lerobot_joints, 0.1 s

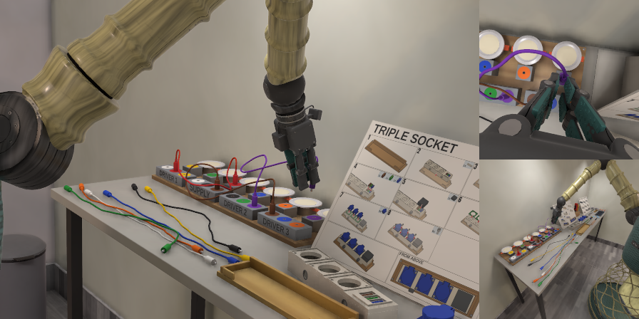R joints 153 38 -1 111 -75 -34 80, 722 -502 974, 33 -16 -93, -66 -74 -10, 12. Torso joints 603. Camera -924 -935 1422, 91 33 -24, 35 -94 4
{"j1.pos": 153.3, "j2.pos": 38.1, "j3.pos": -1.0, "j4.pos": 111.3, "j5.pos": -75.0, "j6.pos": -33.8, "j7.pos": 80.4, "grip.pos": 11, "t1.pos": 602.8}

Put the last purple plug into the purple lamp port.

{"j1.pos": 149.4, "j2.pos": 32.6, "j3.pos": -4.7, "j4.pos": 113.0, "j5.pos": -87.1, "j6.pos": -27.2, "j7.pos": 88.4, "grip.pos": 0, "t1.pos": 602.9}
